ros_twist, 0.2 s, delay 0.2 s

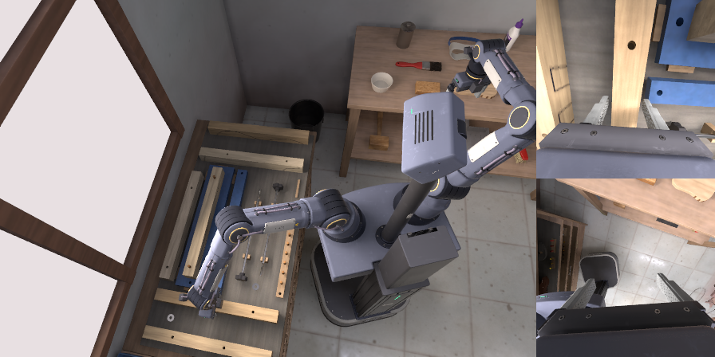R 354 -370 401, 0 0 -100, 0 -100 0, 110. L -105 682 59, 1 -1 -100, 92 -38 1, 60. Base. Camera -368 391 1517, 46 -1 -89, -20 -98 -9

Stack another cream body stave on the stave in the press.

right_twist: {linear: {x: 0.000, y: 0.000, z: 0.000}, angular: {x: 0.00, y: 0.00, z: 0.00}}
right_gripper: {position: 0.110}
left_twist: {linear: {x: 0.003, y: -0.002, z: -0.001}, angular: {x: 0.00, y: 0.00, z: 0.00}}
left_gripper: {position: 0.020}
cmd_vel: {linear: {x: 0.000, y: 0.000}, angular: {z: 0.00}}
